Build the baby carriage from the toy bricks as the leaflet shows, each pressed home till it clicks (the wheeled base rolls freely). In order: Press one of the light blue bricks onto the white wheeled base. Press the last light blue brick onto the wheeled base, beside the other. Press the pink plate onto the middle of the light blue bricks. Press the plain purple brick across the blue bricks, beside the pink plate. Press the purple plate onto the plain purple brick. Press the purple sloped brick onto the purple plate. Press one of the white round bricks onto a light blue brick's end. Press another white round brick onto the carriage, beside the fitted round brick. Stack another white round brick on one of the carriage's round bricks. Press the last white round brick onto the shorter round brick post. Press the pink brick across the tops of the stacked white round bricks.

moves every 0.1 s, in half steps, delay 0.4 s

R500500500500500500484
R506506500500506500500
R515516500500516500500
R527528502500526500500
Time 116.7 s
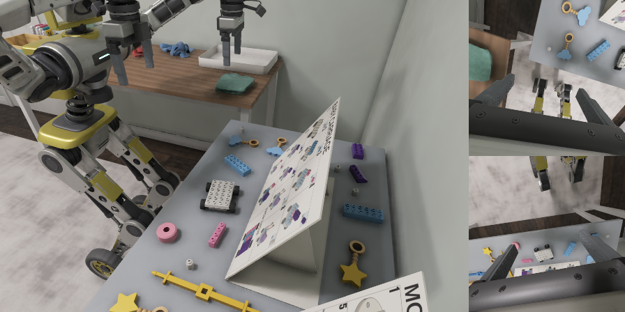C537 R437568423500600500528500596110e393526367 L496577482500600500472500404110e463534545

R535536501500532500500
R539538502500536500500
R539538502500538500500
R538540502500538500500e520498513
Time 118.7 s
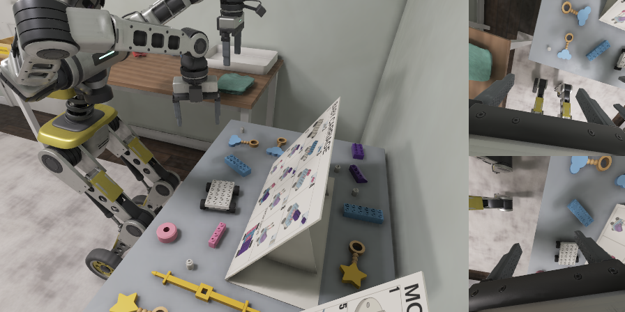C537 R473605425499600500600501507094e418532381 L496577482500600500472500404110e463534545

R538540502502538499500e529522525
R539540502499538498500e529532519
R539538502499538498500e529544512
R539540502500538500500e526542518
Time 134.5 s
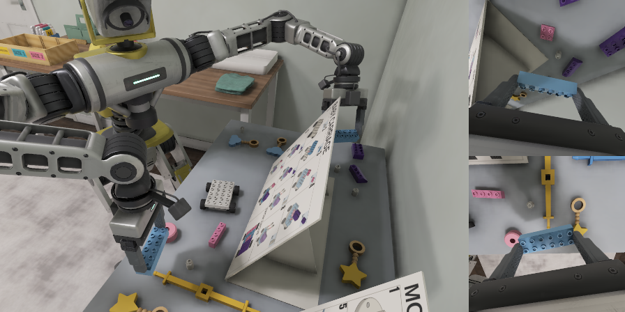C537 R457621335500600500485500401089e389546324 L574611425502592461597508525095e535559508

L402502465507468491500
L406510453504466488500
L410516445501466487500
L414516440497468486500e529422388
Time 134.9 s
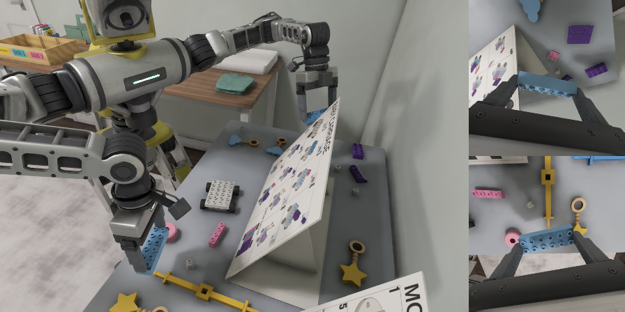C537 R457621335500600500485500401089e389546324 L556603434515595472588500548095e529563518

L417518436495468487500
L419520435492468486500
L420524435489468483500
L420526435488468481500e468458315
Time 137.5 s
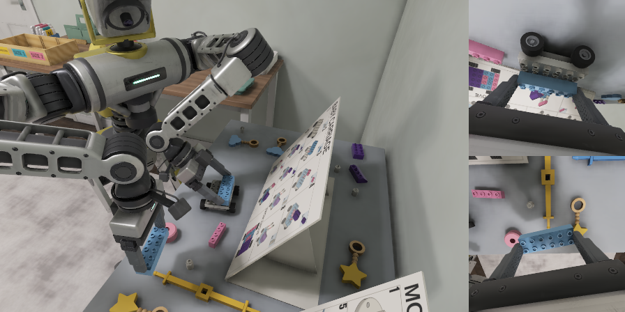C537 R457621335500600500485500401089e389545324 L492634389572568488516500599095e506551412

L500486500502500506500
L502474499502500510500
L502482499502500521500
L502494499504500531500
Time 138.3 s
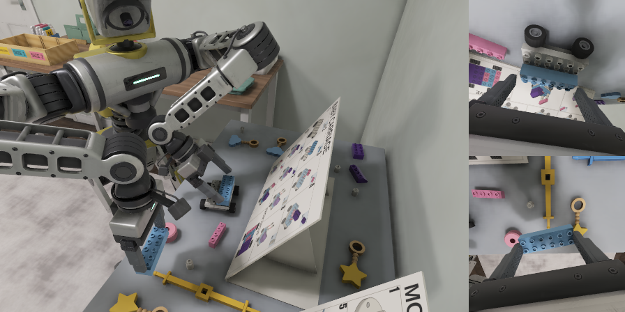C537 R457621335500600500485500401089e389545324 L492630389566574489516500599104e511548416

L500500500507500538500
L500498500506500536500
L500498500506500536500
L500500500505500535500
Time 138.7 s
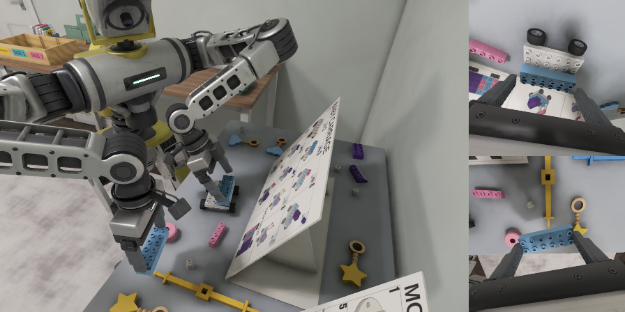C537 R457621335500600500485500401089e389545324 L492631389543590493515500599104e523549427

L500498500505500528500
L498498501504500520500
L499498498503500512500
L500500500
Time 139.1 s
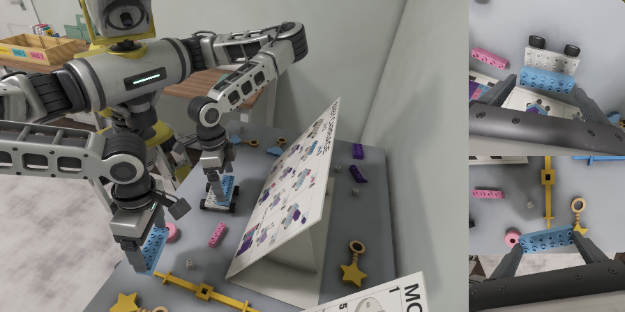C537 R457621335500600500485500401089e389545324 L492630390516599497516500599104e533553438

hold
L500500500499500498460
L500500500499500498460
L500500500500500500460
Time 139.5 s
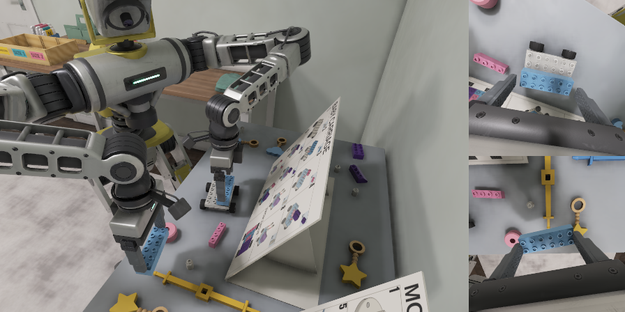C537 R457621335500600500485500401089e389545324 L492630389500600500516500599104e536557443

L500500500500500500473
hold
hold
hold
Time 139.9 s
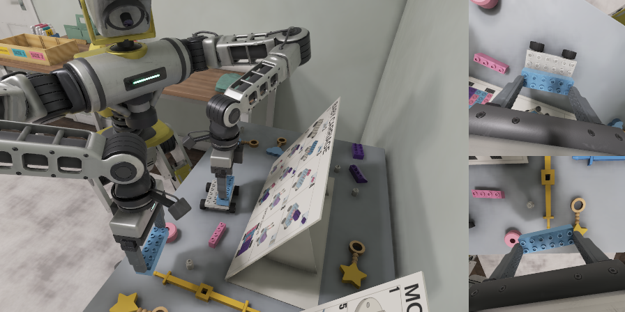C537 R457621335500600500485500401089e389545324 L492630389500600500516500599065e536557443

hold
L500504500
L500510500
L500512500
L500512500
L500518500e499502496
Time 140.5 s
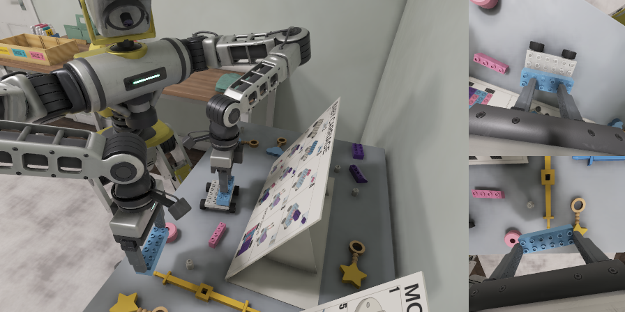C537 R457621335500600500485500401089e389545324 L492630389500600500516500599038e536557443

L501522502
L501528504
L501532504
L501534504
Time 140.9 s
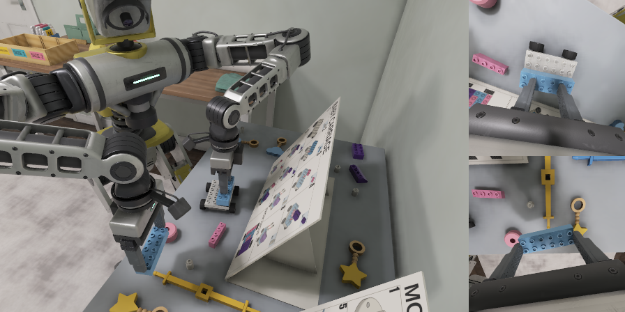C537 R457621335500600500485500401089e389545324 L492631389500600500516500599038e536557443

L501536504
L500538506
hold
hold
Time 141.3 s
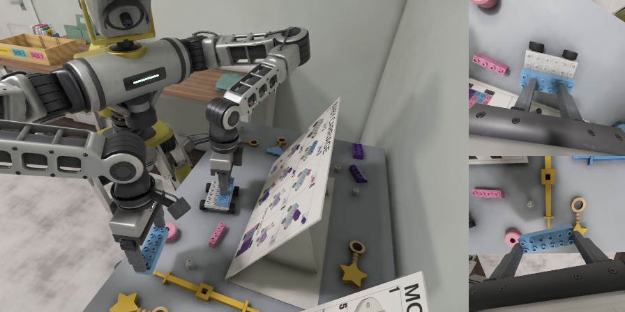C537 R457621336500600500485500401089e389546324 L492632389500600499516501599038e536557443

hold
L502520506
R505500502 L503502507
R513498523 L511486517498506501500
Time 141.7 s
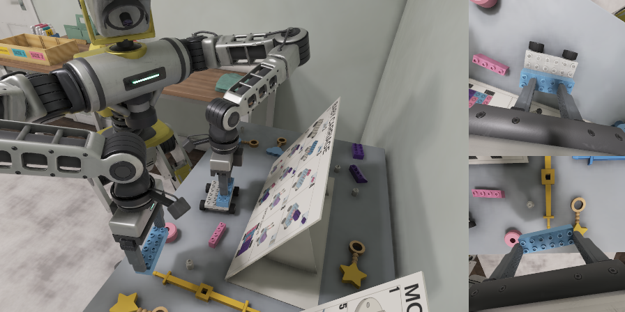C537 R457621336500600500485500401089e389546324 L492632389500600500516500599038e536557442

R523496547 L524472527494514500500
R535498572 L543472550490524497500
R544498588e574474514 L559482567488530496492
R546498596e583474521 L564490576488532498500
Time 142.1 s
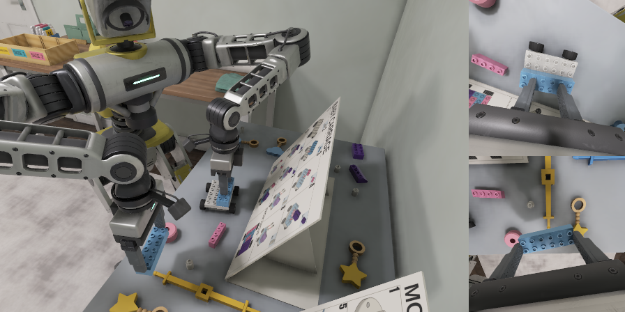C537 R457621336500600500485500401089e389546324 L492632389500600500516500599038e536557443

R547498597e584478527 L565494577490534497500
R545500596 L565500577491534495500
R546496594 L567502577493532494500
R546496594 L569502576495532493500
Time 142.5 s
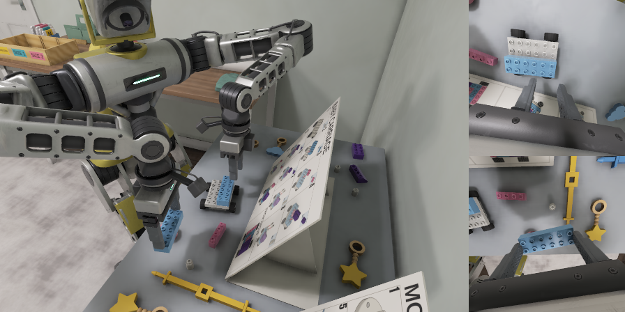C537 R464620350500600500485500401089e401542326 L501627399501600494531506595030e541555460

R546500594 L573504575495534493500e464526620
R540514585 L576508571497534493500
R534526568 L579512568500534494500
R519528538502502499500 L584516559502534493500
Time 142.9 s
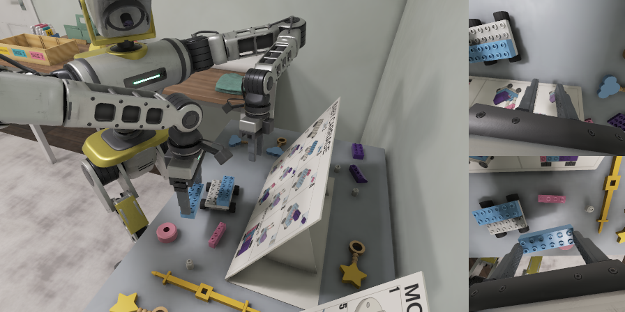C537 R474620371500600500485500401089e419538333 L515626416501599486554511583030e542560490

R507524512 L589520546502534493500
R500516500 L593524528503534492500
L596526509505534491500
L591520481506536493500
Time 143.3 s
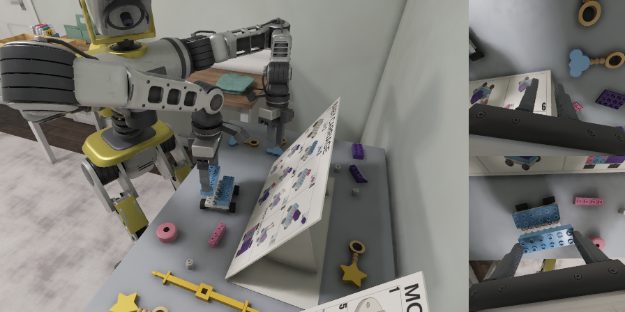C537 R483622389500600500485500401089e436538343 L531628432502599483574510567030e533566513

L583514459506534493500e540478428
L560516455504528494500
L536518466505520496500
L514514481
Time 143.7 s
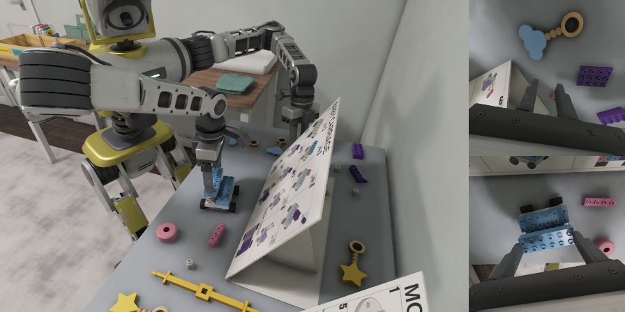C537 R484626391500600501484501401089e438540344 L551633439503599485588505547030e531568516

hold
L500500500499500498500
hold
R500502500 L500502500
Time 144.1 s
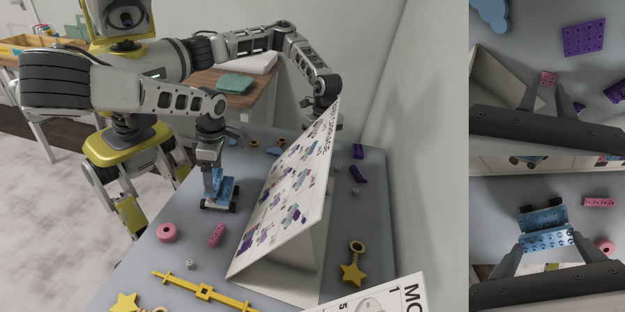C537 R484626391500600501484500401089e438540344 L565636431503599488596501527030e538565503

R500512500 L500518500
R498524501498500501500 L499534503
R500524500 L499534503
R501518502 L500524500
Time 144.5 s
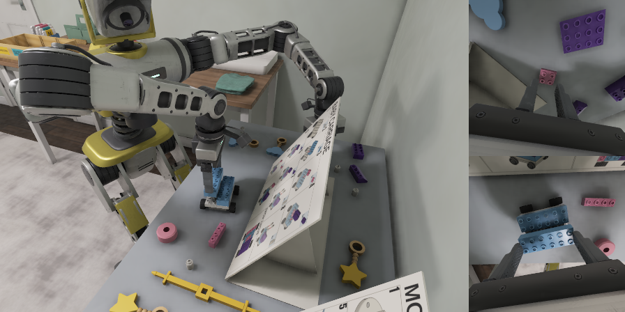C537 R484626391500600501484501401089e438540344 L565637430503599488597500526030e539565502

R501512502 L500512500
R500508500 L500504500500502500470
R502508499
R500508500 L500502500500500500500
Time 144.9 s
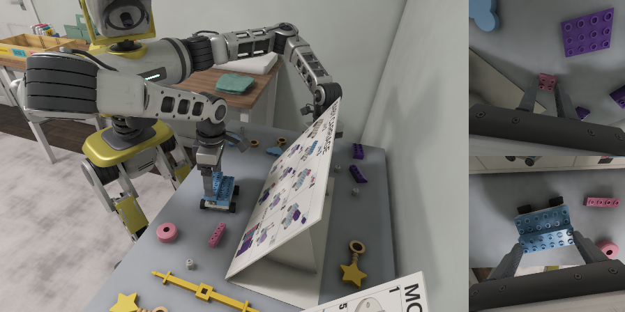C537 R484629391500600500484500401089e440542344 L565642430503599488597500526030e539567501

R500504500
hold
hold
hold
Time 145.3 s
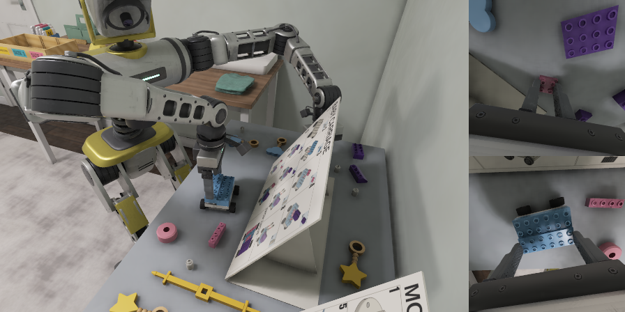C537 R484632391500600500484500401089e441543344 L565644430503599488597500525024e539567501

hold
R500508500
R500512500
R499516498500500500500
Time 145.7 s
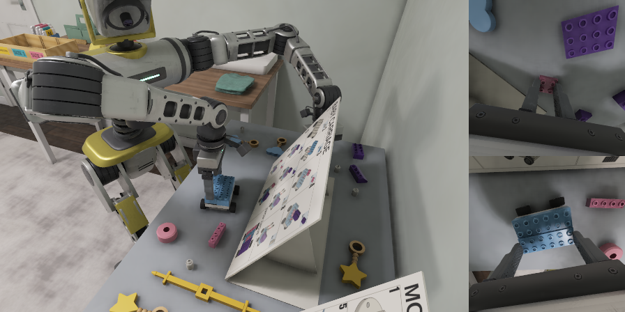C537 R484632391500600500484500401089e441543344 L565644430503599488597500526024e539567501

R499522498
R499526498
R499530498
R499534496e511512506
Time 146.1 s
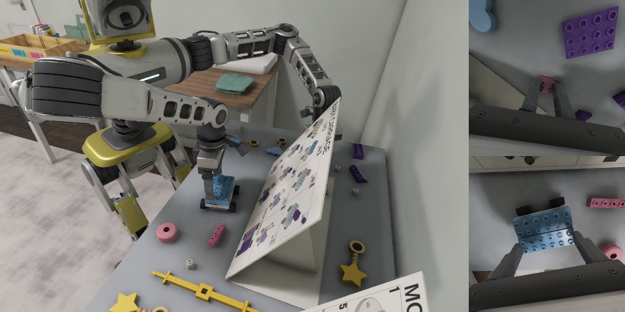C537 R484632391500600500484500401089e441544344 L565644430503599488597500526024e539567501

R499534496
hold
hold
hold
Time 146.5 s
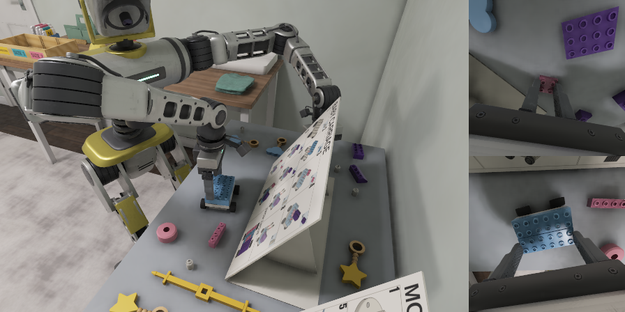C537 R484633391500600500484500401089e441544344 L565644430503599488597500526024e539567501

R499516496 L496478506498502501500
R499502496 L486458519496506501500
R499498498 L464454544496510501500
R500498500500500500510 L444462565495512504500
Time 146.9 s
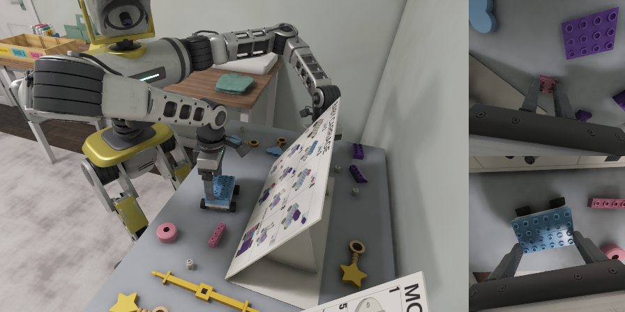C537 R484633391501600500484500401089e441543345 L565644430503599488597500526024e539567501

R501498502500500500509 L424470558495514504500
R500496500 L410472533495514504500
R495480493 L404474497497514503500
R489462483 L406476464497514503500
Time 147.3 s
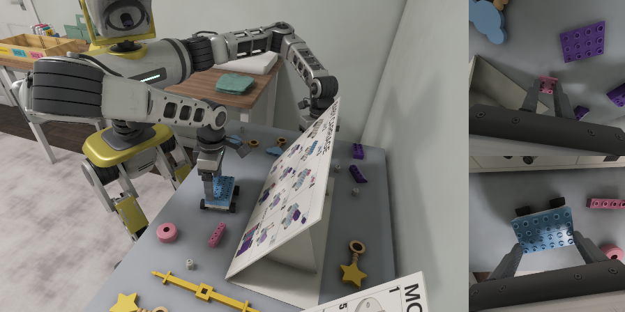C537 R484633391500600500484500401089e441543344 L561637435502599486598501521024e535567509

R471464460 L411480443498512501500
R455476436 L415484432498512501500e539470441
R446486423 L419488427498512501500
R444490419 L423488425500512500500
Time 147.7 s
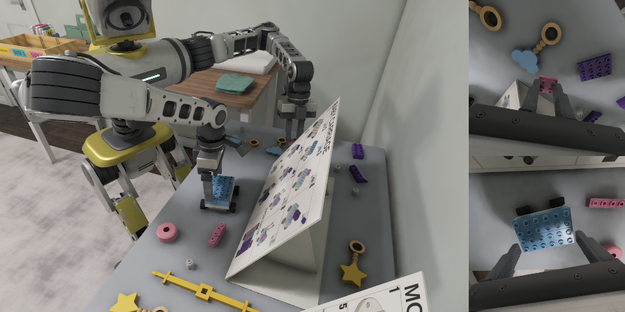C537 R484631390500600500484500401098e440542344 L543630443499598482599503511024e526570522

R443492421 L425490424500512500500
R443492421e408498468 L427490424500510500500
R443492421 L427492424502510499500
R445490421 L428492421504510499500e511466364
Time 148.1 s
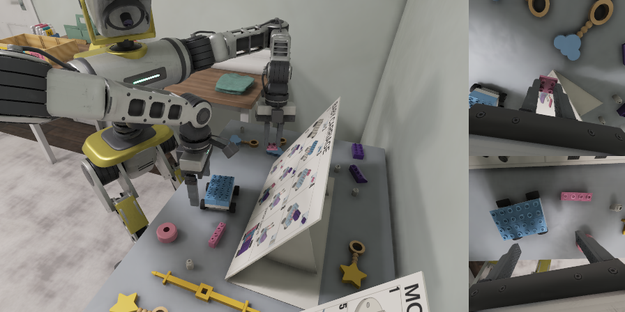C537 R475625378500600500484500401098e426539335 L524626429497598482600503502024e535565510

R446492423 L428494421503510497500
R447492426 L429498423503510497500
R457494440e427534488 L433508430504510499500
R470496458 L443514439504508499500
